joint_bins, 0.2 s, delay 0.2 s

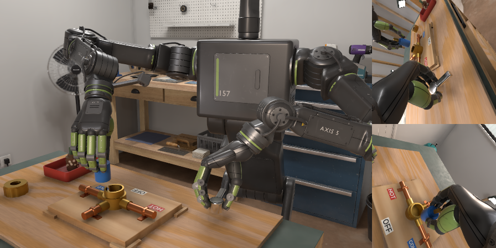R joints 110 54 -112 110 77 -50 39, 515 -193 128, 0 -1 -100, 92 40 0, 28, tips 15 25 124, 21 68 126, 4 68 126, -13 62 121, -28 63 109. L joints 56 38 -60 115 64 -66 -24, 454 51 52, 33 3 -94, -10 100 0, 25, tips 16 -28 124, 21 -68 125, 4 -67 125, -12 -63 122, -28 -65 109. Torso joints 424. Base. Camera 1094 258 405, -89 -39 -26, -40 92 -1

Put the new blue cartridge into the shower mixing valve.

127 126 126 126 134 132 116 35 128 128 128 128 128 128 128 128 128 128 128 128 128 128 128 128 128 128 128 128 128 128 26 128 128 128 128 128 128 128 128 128 128 128 128 128 128 128 128 128 128 128
